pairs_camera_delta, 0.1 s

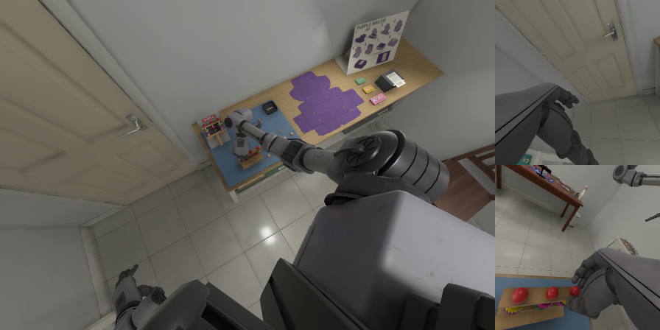R -16 -55 944, -1 31 95, -7 95 -31, 24, tips 15 27 124, 22 66 125, 5 66 125, -11 40 66, -27 38 60. L -346 392 603, 0 32 95, 86 49 -16, 96, tips 15 12 123, 26 -105 124, 5 -106 125, -16 -106 122, -40 -102 103. Base. Camera 1861, 0 -32 -95

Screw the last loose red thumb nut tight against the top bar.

R: position x=-1 y=+0 z=-2 rotation rx=-0.5 ry=-7.7 rz=-24.8 grip=+1 thumb thumb_x=+0 thumb_y=+0 thumb_z=+0 index index_x=+0 index_y=+1 index_z=+0 middle middle_x=+0 middle_y=-1 middle_z=+0 ring ring_x=+0 ring_y=+0 ring_z=+0 little little_x=+0 little_y=+0 little_z=+0 | L: position x=+0 y=+0 z=+0 rotation rx=+0.1 ry=+0.1 rz=+0.0 | base forward=+0 left=+0 turn_left=+0.0
